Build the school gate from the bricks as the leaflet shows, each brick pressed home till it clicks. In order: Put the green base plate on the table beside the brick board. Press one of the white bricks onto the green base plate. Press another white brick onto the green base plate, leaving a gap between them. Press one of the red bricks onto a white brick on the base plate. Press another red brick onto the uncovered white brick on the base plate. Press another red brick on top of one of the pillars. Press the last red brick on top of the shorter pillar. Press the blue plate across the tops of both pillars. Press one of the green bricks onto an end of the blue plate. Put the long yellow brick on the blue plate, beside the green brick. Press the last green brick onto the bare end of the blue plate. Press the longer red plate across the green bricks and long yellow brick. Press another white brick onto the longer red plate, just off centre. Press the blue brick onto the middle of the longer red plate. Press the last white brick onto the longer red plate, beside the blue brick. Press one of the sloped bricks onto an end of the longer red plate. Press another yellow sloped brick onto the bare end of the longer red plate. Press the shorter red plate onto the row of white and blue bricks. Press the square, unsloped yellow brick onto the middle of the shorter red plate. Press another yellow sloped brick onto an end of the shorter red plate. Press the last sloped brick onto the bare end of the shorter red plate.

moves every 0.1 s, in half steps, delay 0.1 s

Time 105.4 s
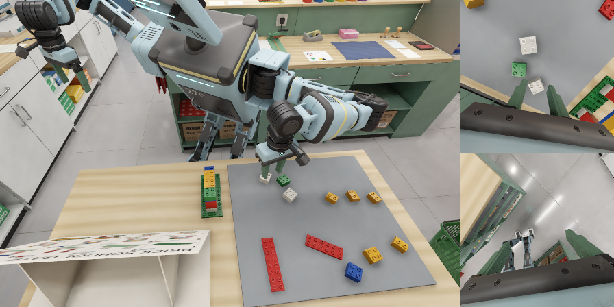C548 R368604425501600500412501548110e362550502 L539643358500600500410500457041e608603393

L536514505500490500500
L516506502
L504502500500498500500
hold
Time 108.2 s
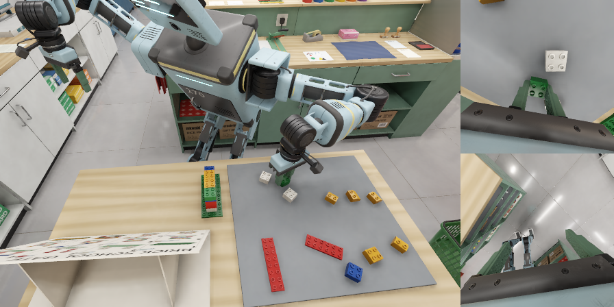C548 R368604425501600500412501548110e362550502 L546653359500600500413499451031e611604400

L494438500500502500500
L484418502501506497500
L451428502501512497500
L419450503500518500500
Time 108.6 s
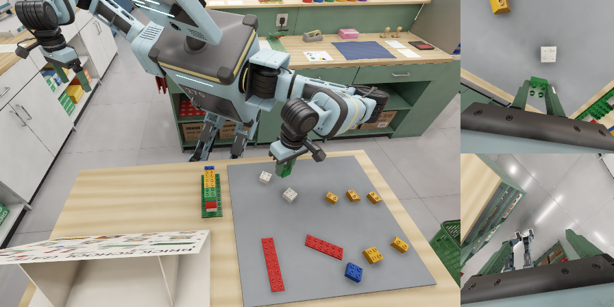C548 R369604425501600500412500548110e362550502 L541638359500600500411500455031e607603392

L399466502500520500500
L396474504500520500500
Re501500502 L394478504500518500500e413478412
L394478504500518500500
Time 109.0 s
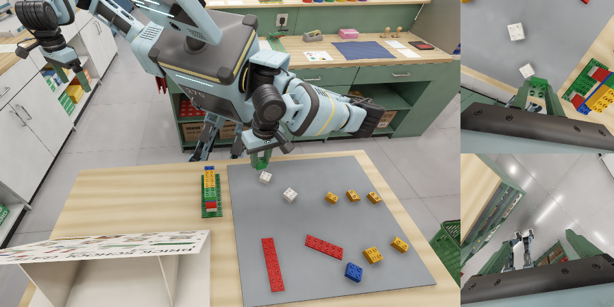C548 R368604424501600500412500548110e362550502 L521632359500600500406500467031e595600377

L392480505500520500500
L394486504501520502500
L398498503501518502500
L409506505500518500500e416492463
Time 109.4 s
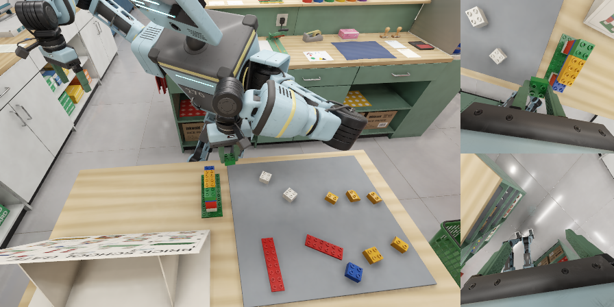C548 R368604425501600500412500548110e362550502 L495629360501600500402501482031e569596358

Re496506500 L432510504500516500500e436492476
L460508501498510501500
L483504500499506503500
L496502500501502502500
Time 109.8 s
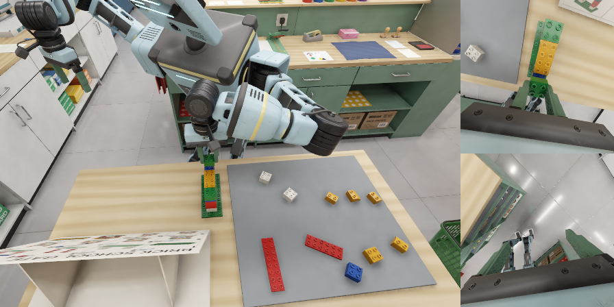C548 R368605425501600500412501548110e361551502 L485631360500600500400500491031e559595355

hold
hold
L499512498
L500522496
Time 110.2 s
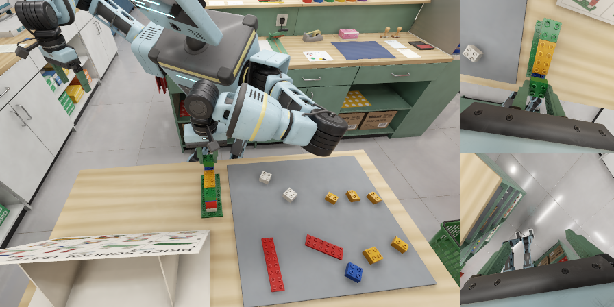C548 R368604425501600500412501548110e361551502 L485632360500600500400500491031e559595355

L501526497
L501520497
L501514497
L499510498
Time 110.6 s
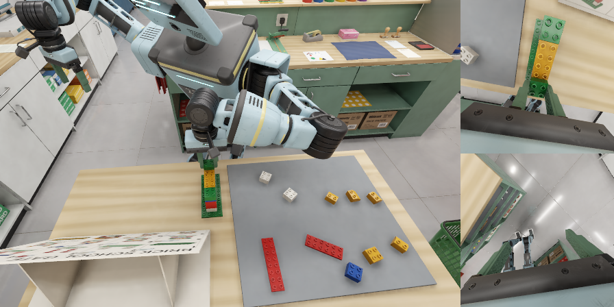C548 R368604425501600500412501548110e361551502 L485636359500600500400500491031e560598355

L499506498
hold
L500504500
L500508500
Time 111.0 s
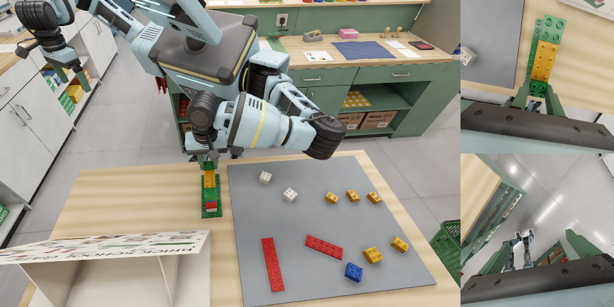C548 R368604425501600500412501548110e361551502 L485637359500600500400500491031e560598355

L500510500
L500512500
L500518500
L500522500
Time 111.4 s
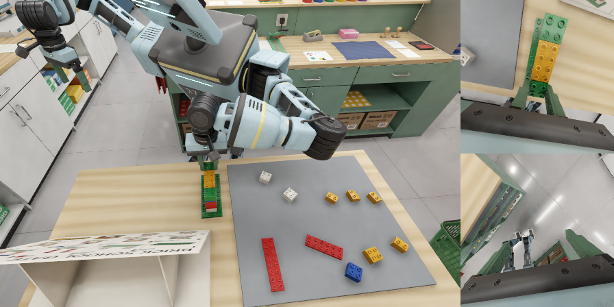C548 R368604425501600500412501548110e361551502 L485639359500600500400500491031e560599355

hold
hold
L500508500
L500502500501500497510
L500500500
